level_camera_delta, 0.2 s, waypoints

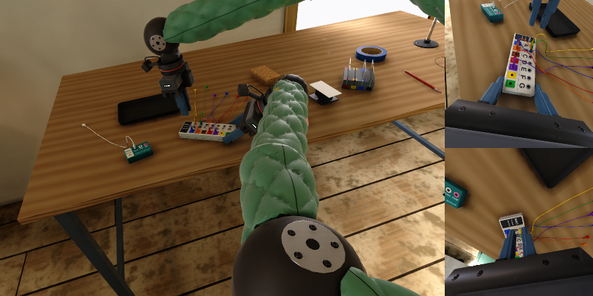R -140 427 674, 11 99 -2, 21 0 98, 13. L -14 484 628, -73 66 19, 25 0 97, 60. Camera 500, -5 65 75, 100 8 0

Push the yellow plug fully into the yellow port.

R505518499501500501500 L500500500501500501486
